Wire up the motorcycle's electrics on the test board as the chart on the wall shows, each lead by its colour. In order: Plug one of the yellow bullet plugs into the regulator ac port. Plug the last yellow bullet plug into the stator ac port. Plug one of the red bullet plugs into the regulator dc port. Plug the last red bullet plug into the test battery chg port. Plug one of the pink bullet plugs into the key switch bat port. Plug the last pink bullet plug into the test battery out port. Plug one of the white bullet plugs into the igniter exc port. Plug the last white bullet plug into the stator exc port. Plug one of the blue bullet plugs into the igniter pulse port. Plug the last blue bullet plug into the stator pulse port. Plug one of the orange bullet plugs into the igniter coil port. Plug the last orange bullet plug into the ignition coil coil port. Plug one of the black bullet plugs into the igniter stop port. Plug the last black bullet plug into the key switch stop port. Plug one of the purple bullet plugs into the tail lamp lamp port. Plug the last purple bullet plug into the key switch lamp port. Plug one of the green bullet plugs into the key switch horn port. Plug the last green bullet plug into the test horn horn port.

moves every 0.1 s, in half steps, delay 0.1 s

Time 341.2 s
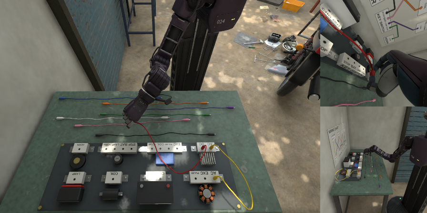C555 R469630323452587496460474412002t513528590i516547592m506538553r491535547l482535543e499628406

R546482429461540456500t502512494i502488492e586492419
R552488417455546449500r500501499
R553496415453546448500t503514492i503486490r500501500
R552500417453546448500t503517491i503484488m500500501
R556500414453546448500t504519489i504482486
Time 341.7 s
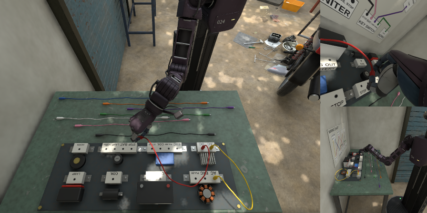C555 R481628304484595475424472442002t513528590i516547592m506538552r491536547l482535542e520626388

R559502411453546448500t504521487i505480484
R560512409454544451500t504523485i505479482
R554534411459540455500t504523484
R543552424468532465500
R527556450482518480500i505478481
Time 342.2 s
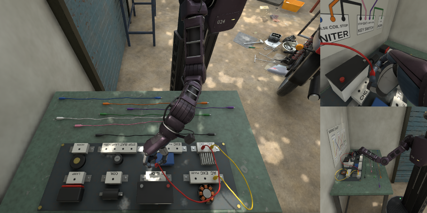C555 R495632281507583444402495481002t513528590i516547592m506538553r491537547l482535542e536616374

R511546476492506493500
R501526496
Rt505522485
R500500504t504518489i504482486m500500499
Rt503514493i503486490r500500499l500500499
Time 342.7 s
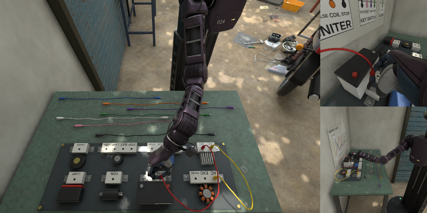C555 R497640276508579439401500486002t513528591i516547593m506538553r491537547l482535542e536613371

Rt502511494i502488492
hold
Rl500500501
R501504503
R499512504499500502500
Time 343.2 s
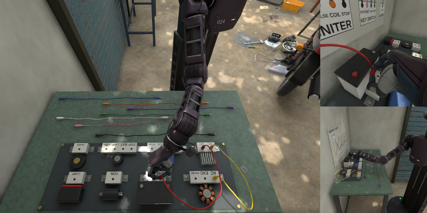C555 R497640276508579439401500486002t514528590i516547592m506538552r492536546l481535542e536613371

R498520506500500504500
R500522506
R500520504
R500518504
R500516504
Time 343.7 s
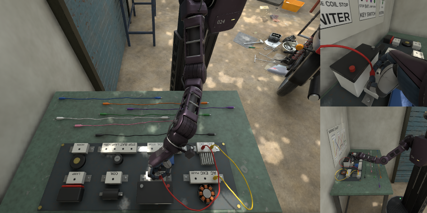C555 R497644276507579439401498486002t514528590i516547592m506538552r492536546l481535543e536614372

R501514503
R501510503
R501510503
R499510502t503512495m500500501r500500501
Rt503514493i502486490
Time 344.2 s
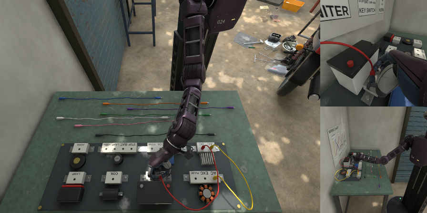C555 R497648276507579439401498486002t514528590i517547592m506538552r492536546l481535543e535614373

Rt503517491i503484488
Rt503519489i503482486
R502504501502500501500t503521487i504480484
Rt503523485i505479482
hold
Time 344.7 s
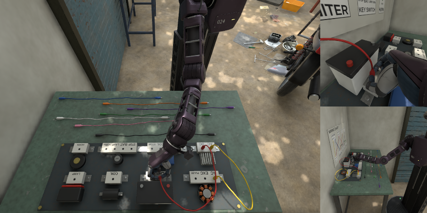C555 R497648276507579439401498486002t515528590i516547592m506538553r492536547l481535543e535614372

R501504503
R501506503
R501512503
R502516501
R501520503
